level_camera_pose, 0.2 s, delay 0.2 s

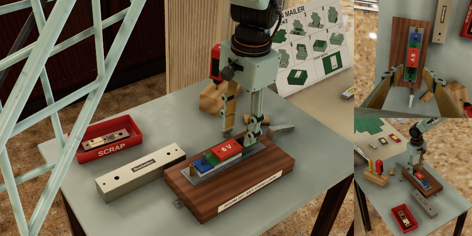R 165 648 757, 0 100 0, -55 0 83, 72. Base. Camera 778, 0 63 78, 100 0 0
R541662439500600500445500583072 B500500500

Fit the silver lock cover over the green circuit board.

R519659435500600500445500583073
